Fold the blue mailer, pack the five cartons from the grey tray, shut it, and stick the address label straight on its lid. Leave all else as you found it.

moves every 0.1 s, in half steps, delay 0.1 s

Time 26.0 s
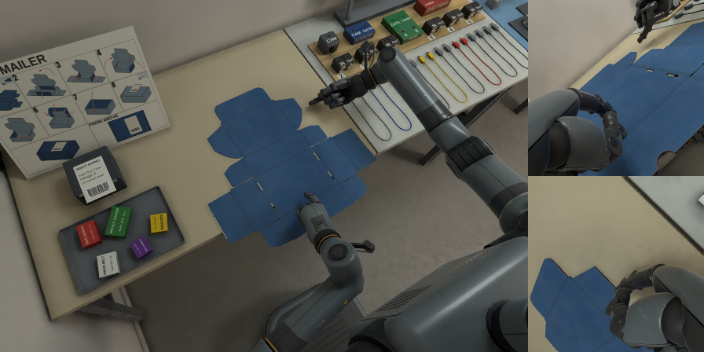C565 R559714417411499454486596523000t535577594i530610621m506540565r487537559e637677347 L548729325490596526532528409000t536423595i530390621m506460564r487462560e502699223

L500500500
hold
hold
hold
R502500499
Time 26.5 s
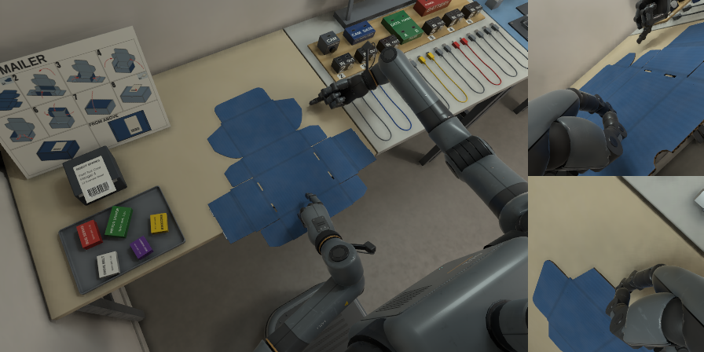C565 R559714417411498455486596523000t535577594i530610621m506540565r487537559e637677347 L548729325490596526532528409000t536423595i530390621m506460564r487462560e502699222

hold
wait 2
Rt500498502
Rt499485515i500499500m500498511r500498505
Rt494456530i500497502m500511540r501499526
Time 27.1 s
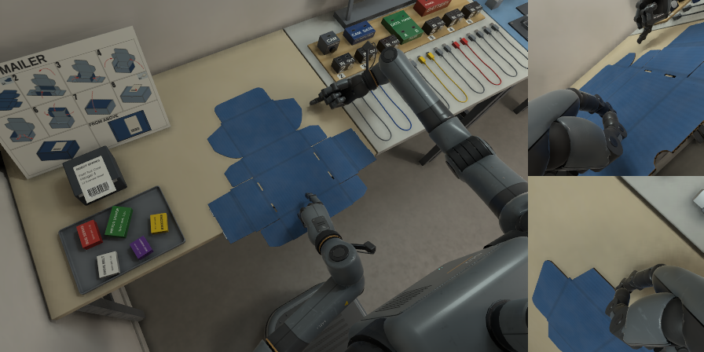C565 R559714417411498455486596523000t535576596i530610621m506540565r487537559e637677347 L548729325490596526532528409000t536423595i530390621m506460564r487462560e502699222

Rt488430527i500496503m500542556r499528557
Rt485430512i500497502m500565543r496557555
Rt488453498m500554517r495562530
Rt493476495
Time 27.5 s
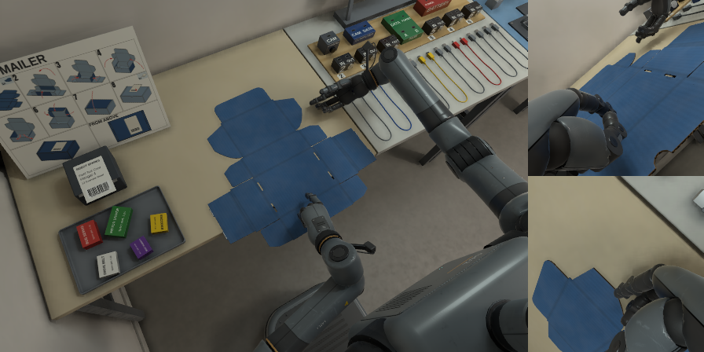C565 R559713417411498455486596523079t522502626i529606623m506589625r485575622e637677347 L548729325490596526532528409000t536423595i530390621m506460564r487462560e502699222

Rm500510499r498518498
Rr499511498
hold
Rt500505501i499495501m500493500r501494500 L500510500
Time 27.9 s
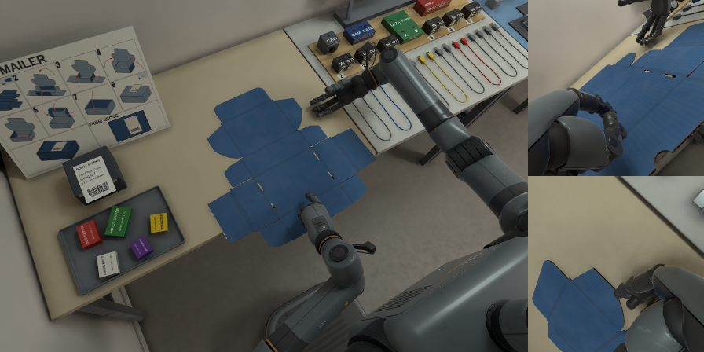C565 R559714417411498455486596523096t517487622i529606623m506607625r482605621e637677347 L548729325490596526532528409000t536423595i530390621m506460564r487462560e502699222

Rt500511502i499489501m500488500r501488500 L500526500
Rt500512501i499489501m500488500r501488500 L502532499e498498499
Rt499513500i499488500m500488500r501489500 L499526498
Rt499512500i499488500m500488500r501489500 L500518500
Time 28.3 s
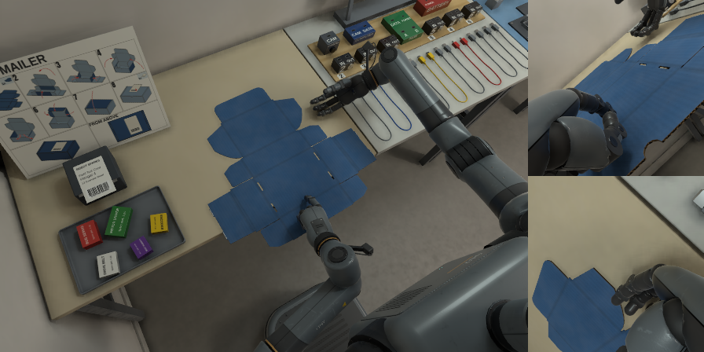C565 R560713417411498455486596523079t517499624i528594625m506594625r483593621e637677347 L548734325490596526532528409000t536423595i530390621m506460564r487462560e502699222

Rt500505500i500498500m500498500r500495500 L500512500
Rt501517500i499491500m500495500r500496500 L500508500
Rt500501500i500499500m500499500 L500510500
Rt500511499i499493499m500495499 L500512500
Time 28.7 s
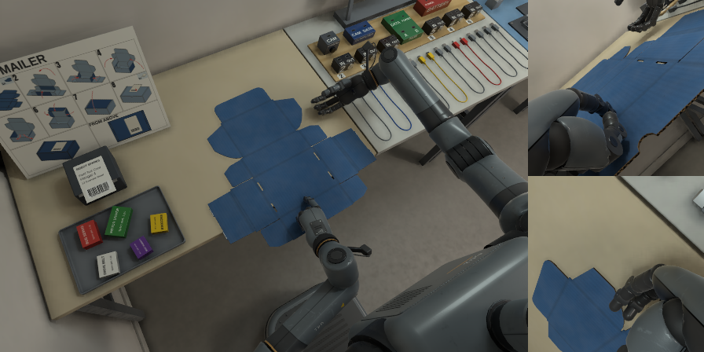C565 R559713417411498455486596523055t517514624i527583625m506586625r484585621e637677347 L548737325490596527532528410000t536423595i530389621m506460564r487462560e502699222

Rt500496500i500501500m500499500 L500512500i500501500
Ri500501500m500499500 L500510500
L500506500i500502500
hold
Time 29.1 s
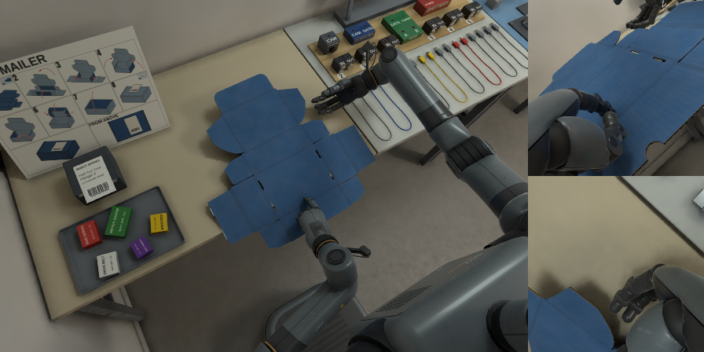C565 R559713417411498455486596523056t517512624i527583625m506584624r484584621e637677347 L548738325490596527532529410000t536423595i530389620m506460564r487462560e502699221

Li500502501
Li500503501
hold
L500506500i500503502
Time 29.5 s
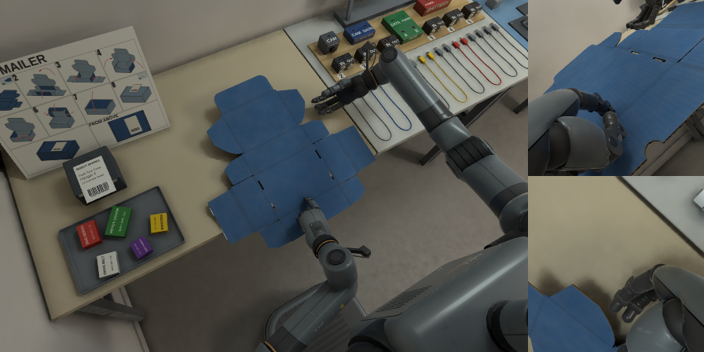C565 R559713417411498455486596523057t517511624i527583625m506584624r484584621e637677347 L548738325490596527532529410000t536423595i530389620m506460564r487462560e502699221

L498508499i500503502
L498508499i500504502
hold
hold
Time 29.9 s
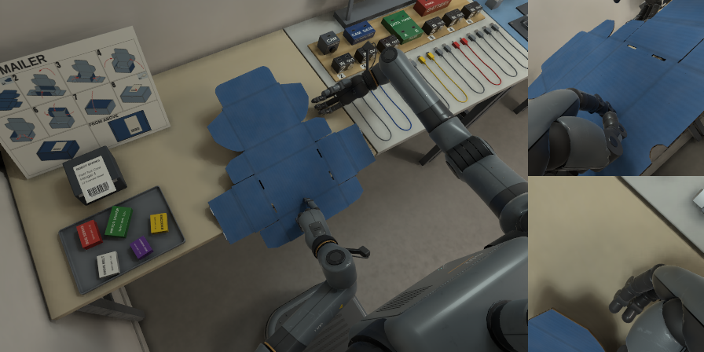C565 R560713417411498455486596523057t517511624i527583625m506584624r484584621e637677347 L548739325490596527532529410000t536423595i530389620m506460564r487462560e502699221

hold
R498490499502498501500
R488482493504498501500 Li500504501
R465486478504500501500
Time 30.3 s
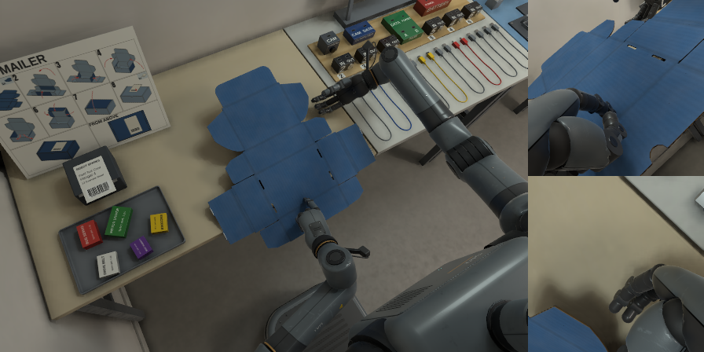C565 R559712417411498454485596524057t517511624i527583625m506584624r484584621e637677347 L548739325490596527532529410000t536423595i530389621m506460564r487462560e502699221

R441496464 L499504498
R430498457
R433496458 Li500505502
R450496468e497512490
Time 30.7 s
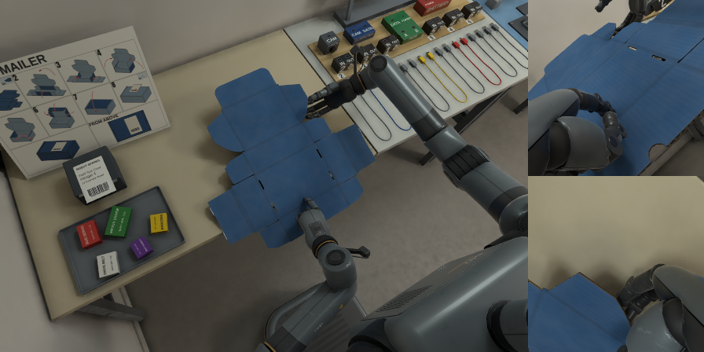C565 R547711409411498454485596525057t517510624i527583625m506584624r484584621e637681344 L548739325490596527532529410000t536423595i530389620m506460564r487462560e502699221

R469494477
R486490487
R497490495 L500500500
L499486498
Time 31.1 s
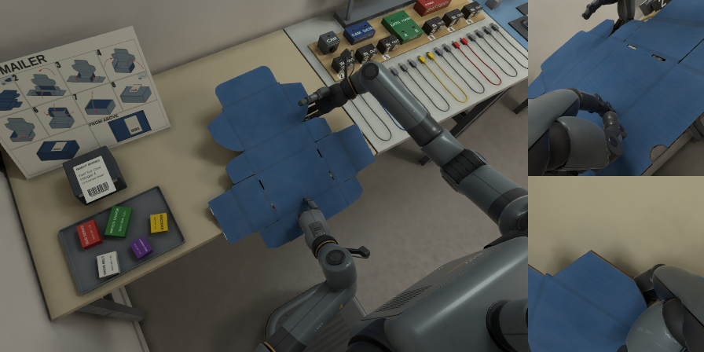C565 R541709405411498454485596525057t517510624i527583625m506584624r484584621e637683342 L548739325490596527532529410000t536423595i530390620m506460564r487462560e502699221

R502498499 L497472505
L478464535i500499500e487496528
L463468562i500497499e481492546
L463488562i500497499
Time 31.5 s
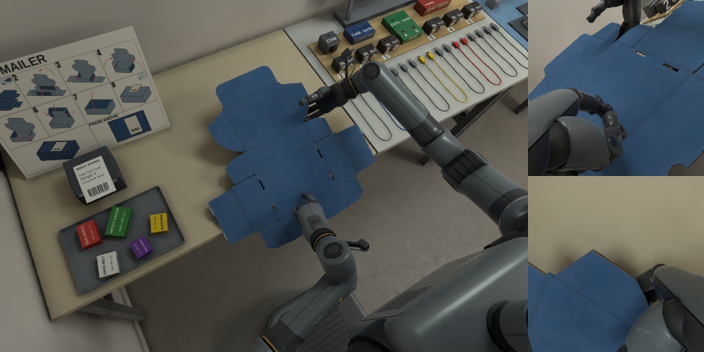C565 R541708405411498454485596525057t517510624i527584625m506584624r484584621e637684342 L545733330490596527532528410000t536423595i529393622m506460564r487462560e501699224

R500500500502498501500 L475508544
R502496493514498507500 L487516520
R505494486524498514500 L497518503
R508492483531498516500 L499526498i500499499
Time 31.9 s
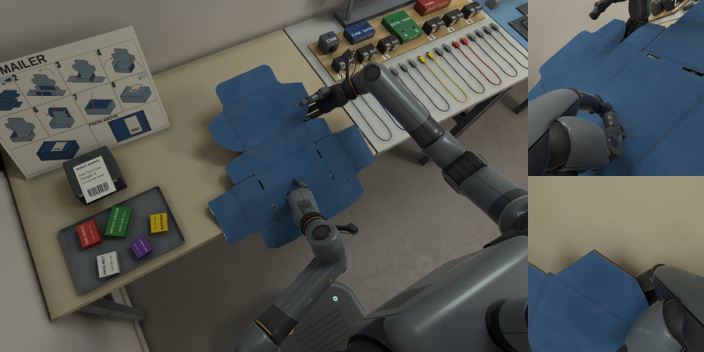C565 R541708404412498453482593532057t517510624i527584625m506584624r484584621e638684341 L540734338491596527532528409000t536423595i529391621m506460564r487462560e499698230

R507496486531498516500 L498530501
R505502486526498514500 L498530501
R504506484524498512500i500499500 L498528501i500502501
R506508482523498510500i500498500 L499528502i500504502
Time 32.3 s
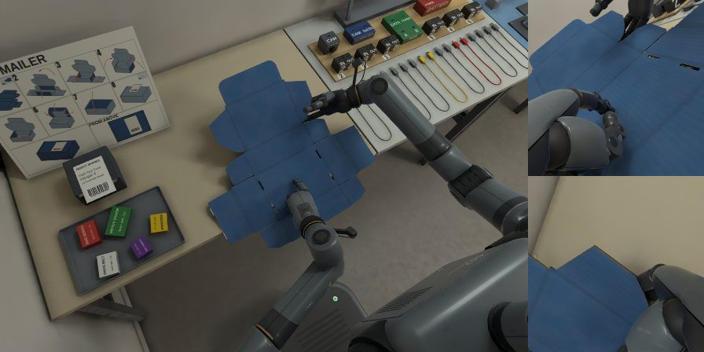C565 R543707401412499452471581551058t517510624i527585625m506585624r484584621e643690335 L540736338490595530532531410000t536423595i530386618m506460564r487462560e500699228

R504508482520498507500 L498528501i499506503
R501506487512498505500m500498500 L498524501
Ri500498500r500498499 Li499507504
Li499508504
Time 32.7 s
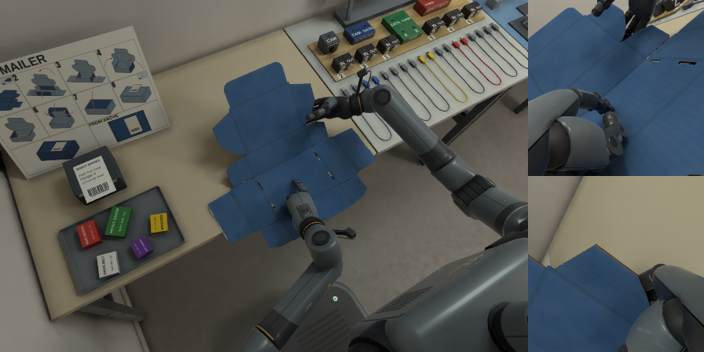C565 R545709398413501451467572561057t517510624i527584625m506584624r484585621e647693330 L540738338490595530532532411000t536423595i530385618m506460564r487462560e501699228

hold
R498498501500498500500r500498500 Li499509503
R504494493507498502500 L499518504i499510504
R510490485516498506500m500498501 L500518506
R514488476525498510500r500497500 Li499510504
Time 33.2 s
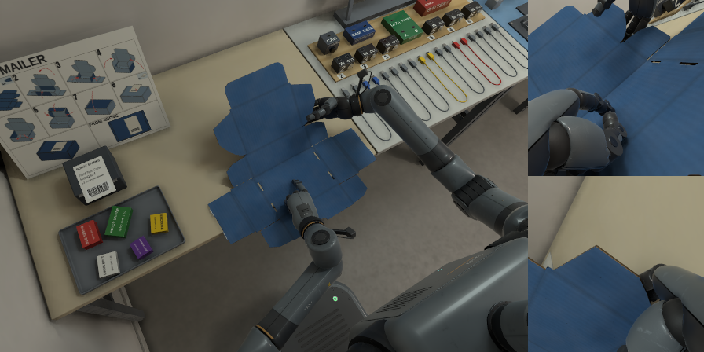C565 R545708397413501451466571562057t517510624i527583625m506584624r484585620e647694329 L540738338490595530532532411000t536423595i530387619m506460564r487462560e501699228

R513486470532496512500 L501520502492500500500
R513488465534494512500m500498500
R515490463534494512500r500497501 L500522500492502500500i499509503
R515494463535494513500m500499499r500496501
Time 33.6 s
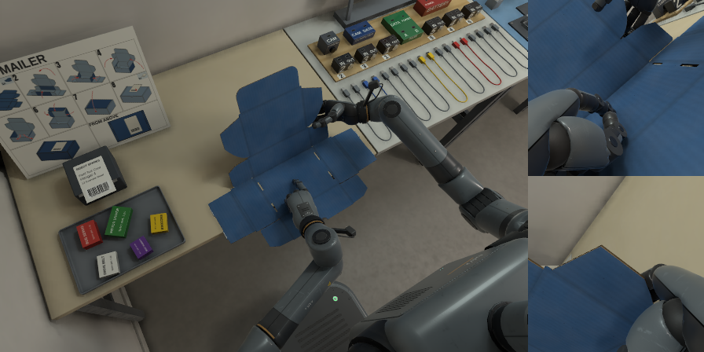C565 R548706391414506450460552575056t517510624i527583625m506583625r484585621e653697322 L540738339489594531532533411000t536423595i530389620m506460564r487462560e501699229

R514498461537494513500i500501500 L500522500492502500500i499509503
R514502461536492511500m500500499 L500522500
R517504462534492512500m500501500 L500522500492500500500i499509503
R515508463534492512500 L502522499494500500500
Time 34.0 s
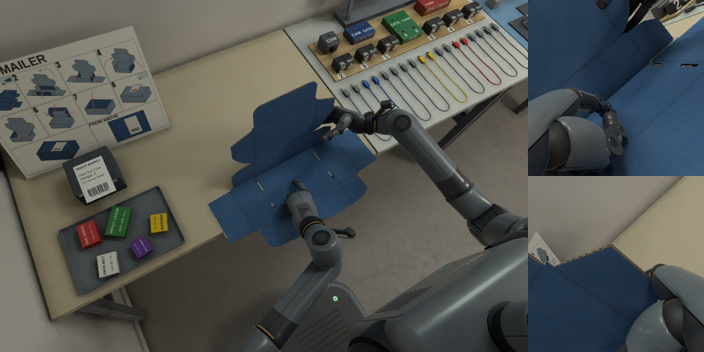C565 R552705382415513449453526585056t517510624i527583625m506582624r484584621e658700312 L540738339489594533531534411000t536423595i530389620m506460564r487462560e501699228

R512512461536490511500m500501500 L501524498i499509503
R512514461536490509500r500496499
R512516461537490507500 L500522500491502498500i499510503
R512518461537488507500 L500522500492502500500
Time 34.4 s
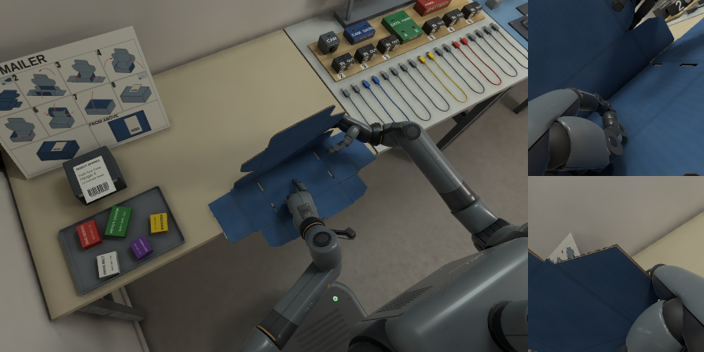C565 R557707375416519449448499585057t517510624i527583625m506584624r484584622e660703304 L540738339488593534532536412000t536422595i530389620m506460564r487462560e501699228

R510520460537486507500 L499524498492502500500
R509524464538488504500 L499524498492502500500i499510504
R510528466538488504500
R508528469537486500500r500501500 L499522498492502500500t499501500
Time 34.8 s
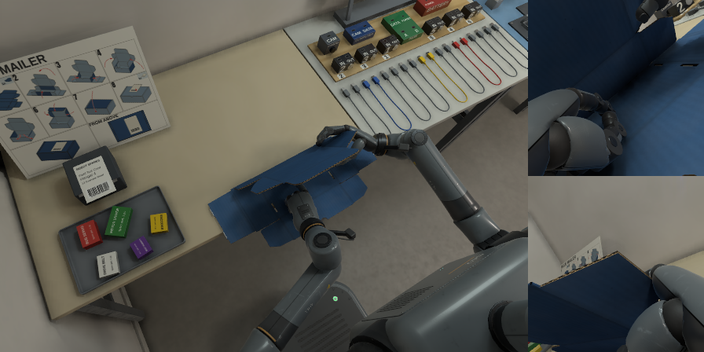C565 R561711368418528450443473578057t517510624i527583625m506584624r484581621e660704297 L540738339488593536532537413000t535422594i530389620m506460564r487462560e501699227

R507530473538486496500r500503500 Li499511503e494498510
R509532479538486494500 L500524500492502500500t500502501
R509534481538486494500
R507538481536484495500 L499524498492502500500
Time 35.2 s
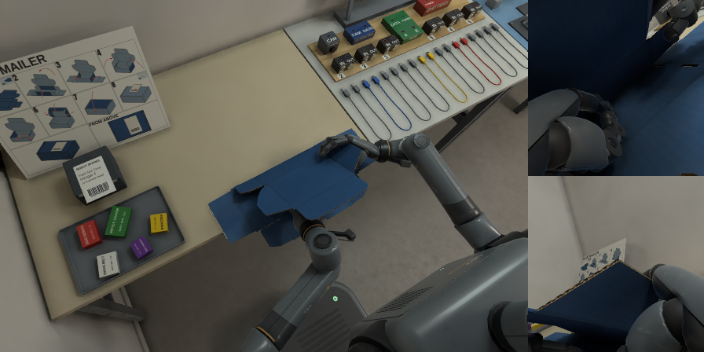C565 R564718363423542452437453562057t517510624i527583625m506584624r484583621e660704295 L540738339488592537531539413000t535422593i530390620m506460564r487462560e501699228

R508542483531484494500 L499524498494502500500
R503534487519488495500 Lt500503503i499511504
Rr501493501
Rm500497500r501491501 Lt500504505
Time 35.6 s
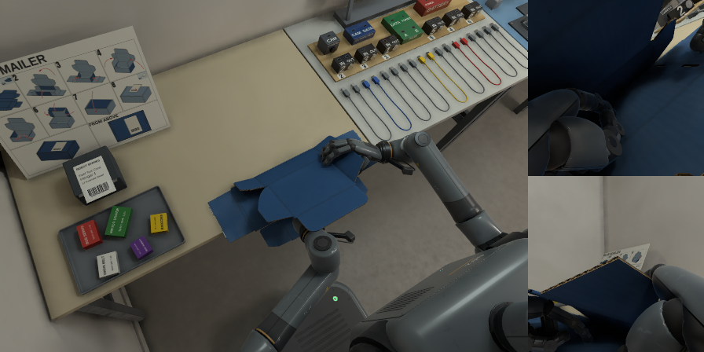C565 R567722361427553456431442544058t517510624i527583625m506586624r484590621e660704297 L540739339488592538531540414000t535421591i530389620m506460564r487462560e501699227

Rm500496500r501490500 Lm500500501
Rr501489500 Lt501505506
Rm500495500r501488500 Lt501505506
Rr501487500 Lt501506507i499512504
Rm500495500r501486500
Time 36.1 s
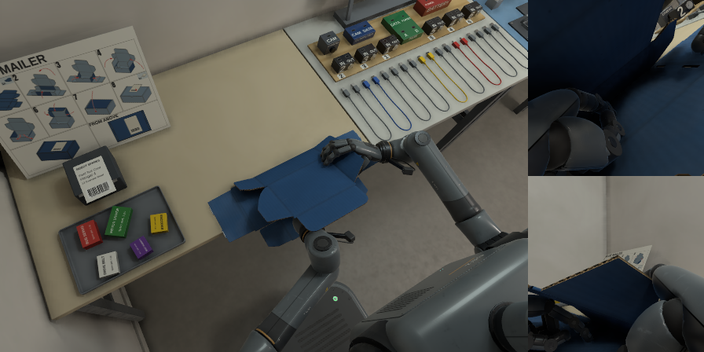C565 R567722361427553456432441543058t517510624i527583625m506586625r484589621e660704297 L540739339488592538531540414000t535421592i530390620m506460565r487462560e501699227

Rr501486499 Lt501507507
Rr501486499 Lt501507507
Rm500495500r501485499
R493524489498500492500m500495499 Lt501507507m500500499
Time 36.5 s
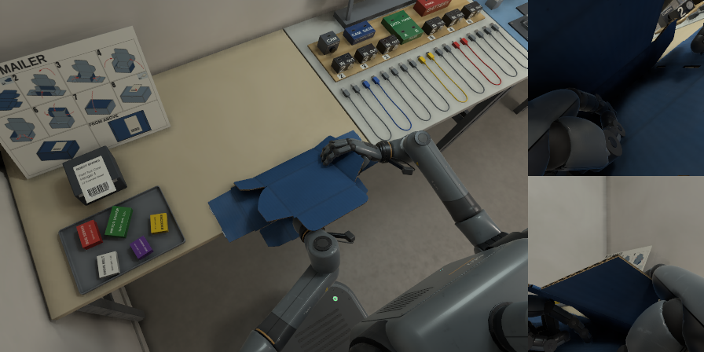C565 R567722361427553456432441543057t517510624i527583625m506584625r484587621e660704297 L540739339488591539531540414000t535421593i529390621m506460565r487462560e501699227

Rr501485499 Lt502507508
Rr501485498 Lt502508508
Rr501484498
hold
Li499510503
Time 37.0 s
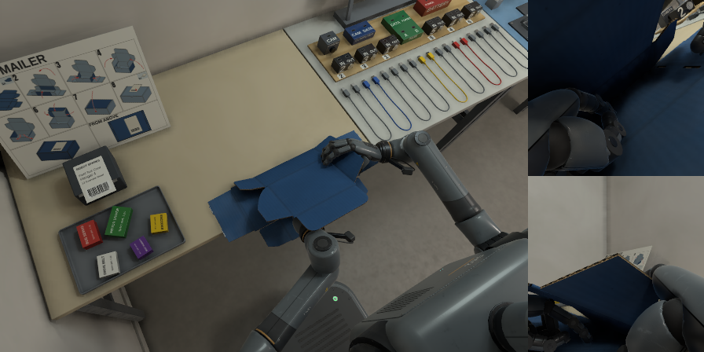C565 R567722361427553456432441543057t517510624i527583625m506583624r484585621e660704297 L540738339488591539531540414000t535422594i529391621m506460564r487462560e500699227

Rr501484498 Lt501508508
Lt501509508
Lm500501500
Ri500501501m500497500r501483498
Li499509503
hold
hold
Ri500499499 Lt501509509m500499500
Rm500498500r502483498 Li499508502
Lt501510509
Rr502482498
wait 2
Rm500499500
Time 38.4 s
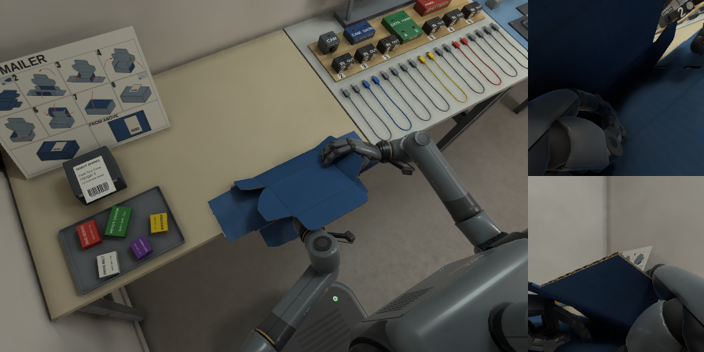C565 R567722361427553457432441543057t517510624i527583625m506583625r484584621e660704297 L540738339488592538531540414000t535422594i529391621m506459565r487462560e500699227

hold
Lt501510509i499507503
hold
Lm500501500
Li499507502
Rm500499500 Li499506502
Rm500500499 Lt501510509
Rm500501500
hold
Lt501511509
Rr502482498 Li500505502m500499500
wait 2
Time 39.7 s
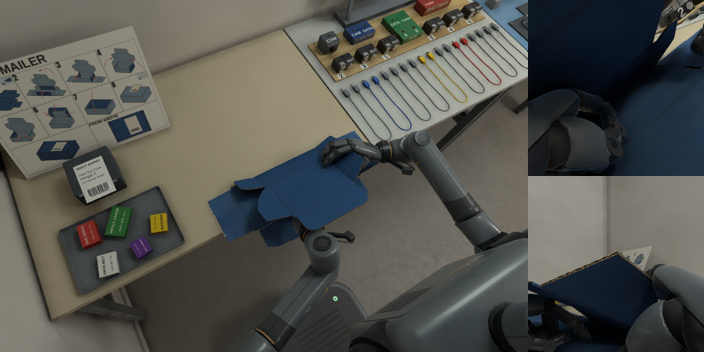C565 R567722361427553457432441543057t517510624i527583625m506584625r484584621e660704297 L540738339488592539531540414000t535423594i529391621m506460565r487462560e500699227

Li500505501
Lt501511510
hold
Rr502482497 Lm500501500
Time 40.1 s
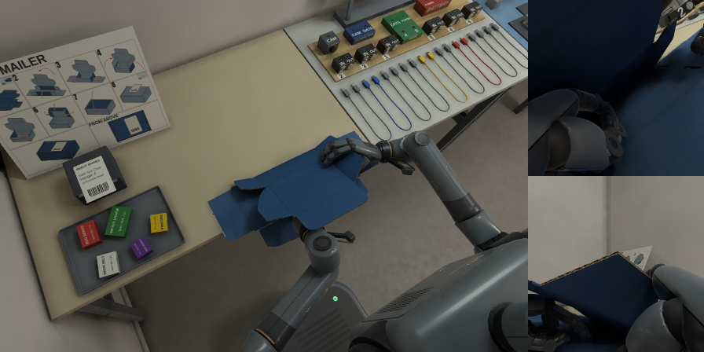C565 R567722361427553457431441543057t517510624i527583625m506584625r484584621e660704297 L540738339488592538531540414000t535423593i529391621m506459565r487462560e500699227

hold
Rr502483497
Ri500501500 Lm500500499
Lt501510510
hold
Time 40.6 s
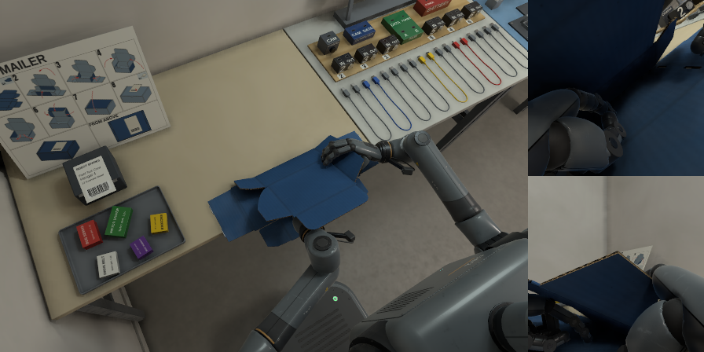C565 R567722361427553456431441543057t517510624i527584625m506584625r484583621e660704297 L540738339488592538531540414000t535423594i529391620m506460565r487462560e500699227

hold
Lt501510509
Li500505502
Ri500499501r501484497
hold
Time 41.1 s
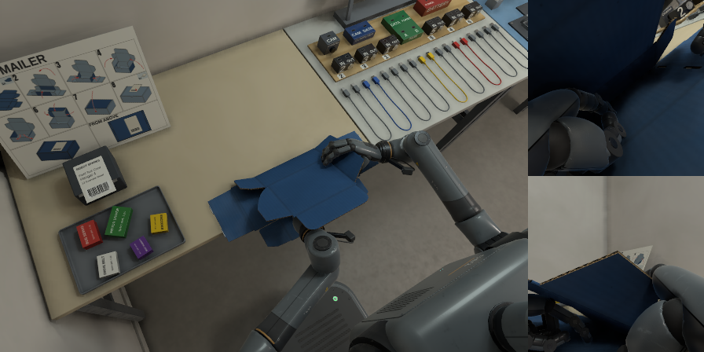C565 R567722361427553456431441543057t517510624i527584625m506584625r484583621e660704297 L540738339488592538531540414000t535423594i529391620m506460564r487462560e500699227

Ri500499500 Lt502509509
Rr501485498 Li500504502
Lt502509508
hold
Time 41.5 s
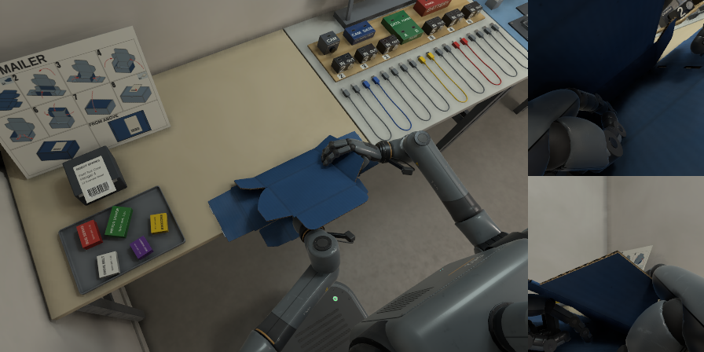C565 R567722361427553456431441543057t517510624i527583625m506584625r484583621e660704297 L540738339488592538531540414000t535422593i530390621m506460564r487462560e500699227

hold
Rr501486498
Lt501509508
hold
hold
Ri500501500
Rr501487498
hold
Lm500500501
Rr501487499
Ri500500499 Lt501508508
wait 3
Rr501487498 Li500505502
Ri500500501 Lm500499499
Li500506502
hold
Ri500499500
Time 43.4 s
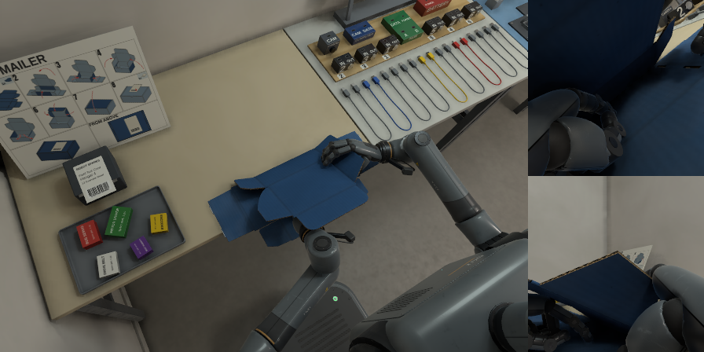C565 R567722361427553456431441543057t517510624i527583625m506584625r484583621e660704297 L540739339488592538531540414000t535422593i530390621m506460564r487462560e500699227

Lm500501500
hold
Rr501488499
hold
hold
hold
hold
Lm500500501
Rr501488498 Lt501507508
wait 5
Lm500500499
Lt500508507
hold
hold
Lt501508508
Ri500501500
Rr501489499 Li500507502
hold
hold
R485502498486510493500
R476484502474518495500 Lm500500501
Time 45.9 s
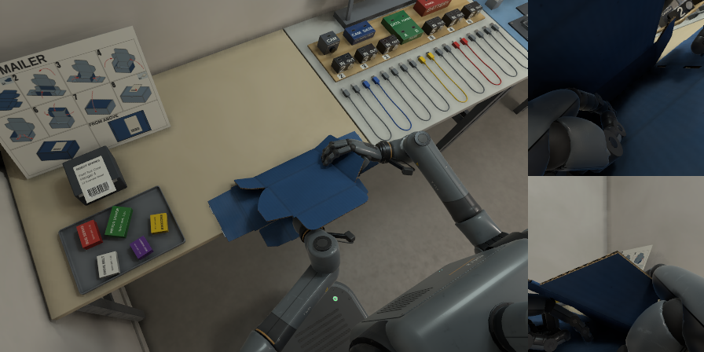C565 R567722361427553456431441543057t517510624i527584625m506584625r484584621e660704297 L540739339489592538531540414000t535422593i530390620m506460564r487462560e500699227

R471472514468518496500i500499500 L499524502
R472468526465516499500
R472470536465514499500r500502500 Lt501506506
R472474541463512502500r499508501
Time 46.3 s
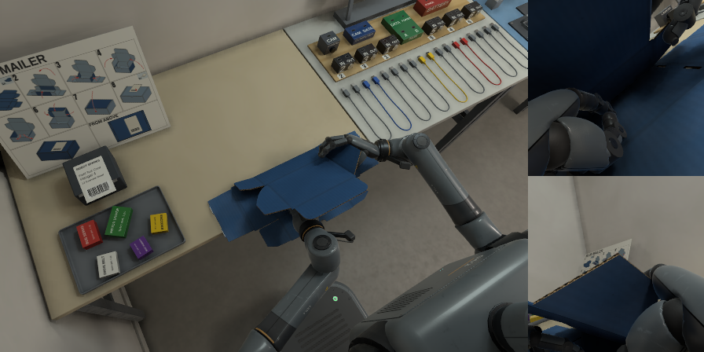C565 R563716364423544455437453562057t517510624i527583625m506584625r485573620e660704296 L540738339489592538531539413000t535423594i529391620m506460565r487462560e500699227

R471480545463512502500r499509501 Lm500500499
R471486547463510502500r499507501 Lt500505506
R472492549463510502500
R474498550463508502500 Lt500505505
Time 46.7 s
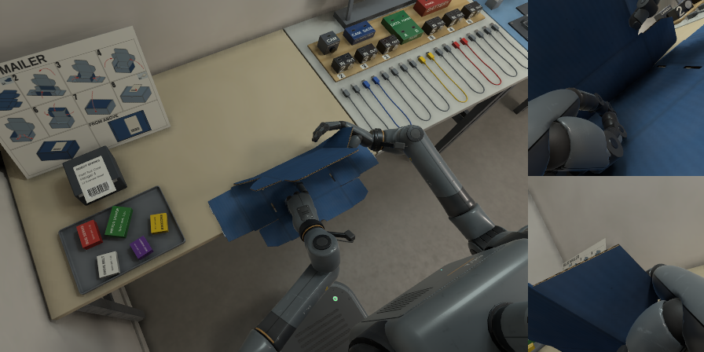C565 R557709372418530451443471577057t517510624i527583625m506584625r484582621e657704302 L540738339489592537531539413000t535423594i529391620m506460564r487462560e500699227

R479504553475506500500
R492508556487504499500
R526508557 Lt501504505
R561506556
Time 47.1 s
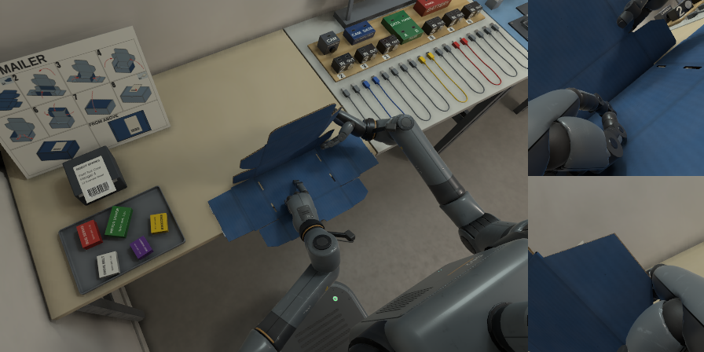C565 R554709383416520450447485583057t517510624i527583625m506584625r484584621e652703310 L540738339489592537531539413000t535423594i529391620m506460564r487462560e500699227

R580504551 Lt501504504
R580502545 Lt500504504i500506503
R551502528
R516504512
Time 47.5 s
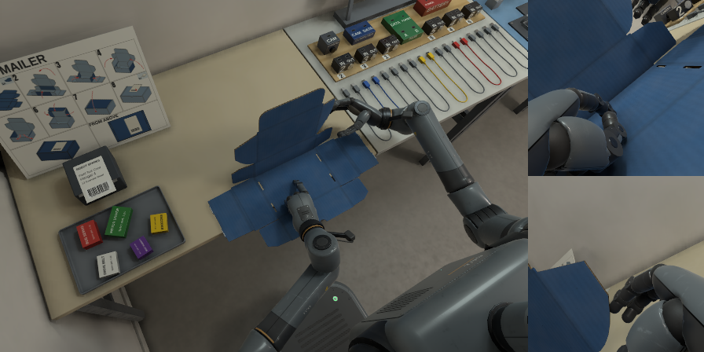C565 R569709393416520450447486584057t517510624i527583625m506584625r484584621e655700314 L540738339489592537531539413000t535423594i529390621m506460564r487462560e500699227

Li500506502
Li500505502
hold
hold
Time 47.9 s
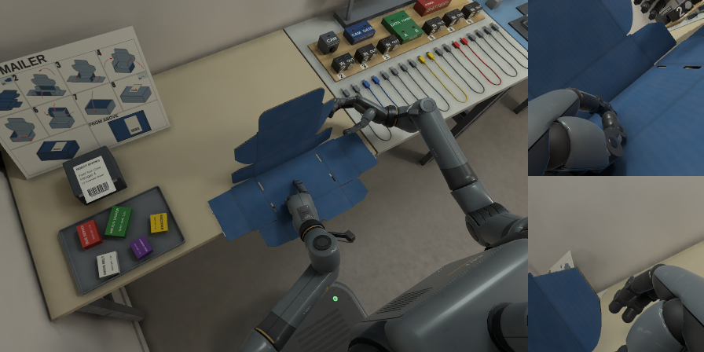C565 R571709394416521450447486584057t517510624i527583625m506584625r484584621e656700315 L540738339488592538531539413000t535423594i529390621m506460564r487462560e500699227

Lt501504504i500504501
R498506507
R498506509
R498506507
Li500505502
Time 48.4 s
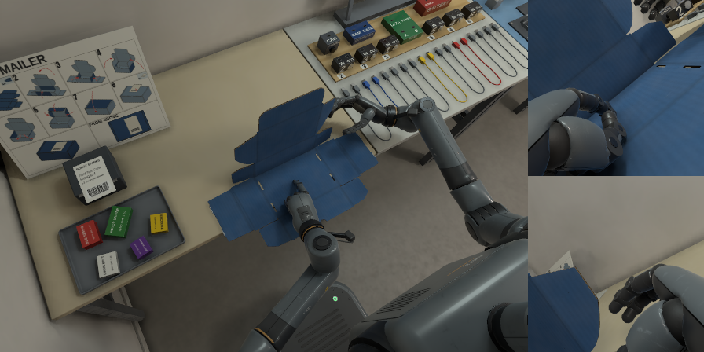C565 R571709395416521450447486584057t517510624i527583625m506584625r484584621e655700315 L540738339488592538531539413000t535422593i530390620m506460564r487462560e500699227

hold
R500502506501502498500 L498518501490502501500
R503498510507514494500 L498490501484510500500
R505494511512524493500 L496466499479520499500t500504504
R506492507516528491500 L493466504482528501500t499500500
